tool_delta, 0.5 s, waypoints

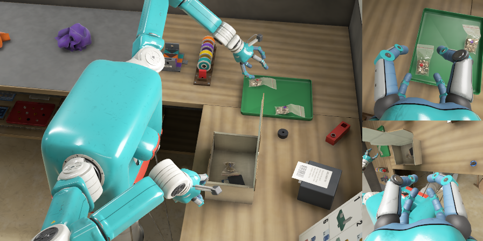R 20 1140 923, 28 81 51, -80 49 -34, 30, tips 0 -22 123, 22 0 123, 0 21 123, -22 0 123. L 284 1360 1715, 65 76 4, 58 -46 -68, 77, tips 0 45 123, 45 0 123, 0 -45 123, -45 0 124. Base. Camera 1454, -1 69 72, 100 1 0

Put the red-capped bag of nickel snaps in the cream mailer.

R500500500500500500499t500500500i501500500m500500500r499500500 L483489554499504497501t500500501i500500500m500500500r500500500 B500500500
